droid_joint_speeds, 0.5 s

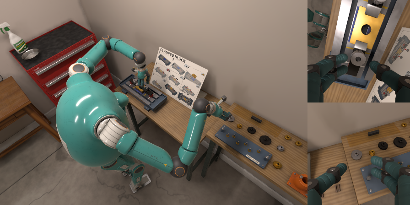R joints 38 52 4 111 41 -92 117, 564 -391 230, 69 -6 -72, -9 -100 0, 41, tips 0 -30 145, 12 29 146, -12 29 147. L joints 85 57 -68 119 89 -89 -75, 384 128 145, 0 0 -100, 91 42 0, 38, tips 0 28 145, 12 -27 146, -12 -27 147. Torso joints 475. Base. Camera 5 -710 1066, 28 56 -78, 82 -56 -11

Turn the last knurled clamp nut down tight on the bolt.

[0.00, 0.00, 0.00, 0.00, 0.00, 0.00, 0.00, 0.67, 0.000, 0.000, 0.000, 0.000, 0.000, 0.000, 0.000, 0.000, 0.000, 0.11, 0.13, 0.14, 0.19, 0.07, -0.04, 0.63, 0.45, 0.000, 0.032, 0.000, 0.000, -0.032, 0.000, 0.000, -0.030, 0.001, 0.000, 0.000, 0.000, 0.000]
